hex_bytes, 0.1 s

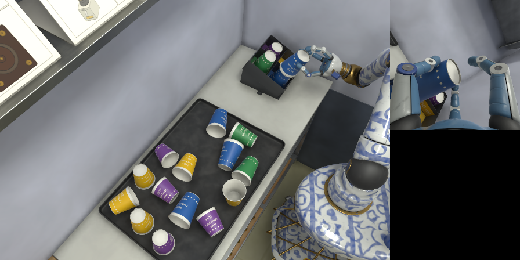R 357 861 905, -92 -31 24, 39 -58 71, 61, tips 0 -40 147, 32 18 146, -34 19 146. Base. Camera 1111, -6 83 56, 100 7 0

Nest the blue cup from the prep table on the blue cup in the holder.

79D7CA80A81A7CE7F1952800800800800800800800800800800800800
